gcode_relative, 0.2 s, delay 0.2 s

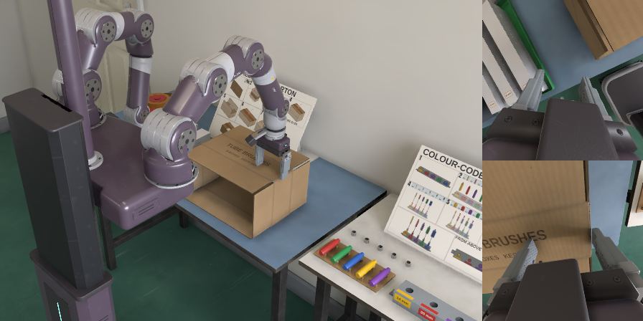R 518 -115 952, 0 4 -100, -1 -100 -4, 94. L 379 236 915, 47 1 -88, -61 -72 -34, 60. Base. Camera -712 -1166 2014, 61 58 -54, 70 -72 0

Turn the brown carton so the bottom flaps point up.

T1 G91 G1 X0.0 Y0.0 Z0.0 A0.0 B0.0 C0.0 S94.0
T2 G91 G1 X-6.0 Y-12.6 Z-15.9 A-7.3 B-11.3 C8.6 S60.0
